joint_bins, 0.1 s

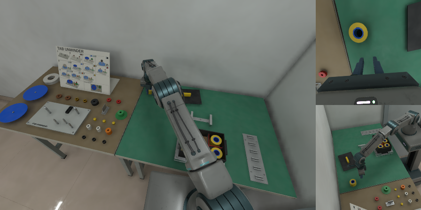R joints -32 72 -13 42 14 67 26, 686 333 868, 0 0 -100, -6 -100 0, 27. Torso joints 563. Base. Camera -1 163 1571, 64 11 -76, 17 -99 0

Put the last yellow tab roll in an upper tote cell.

128 127 128 129 128 127 128 63 128 146 128 128
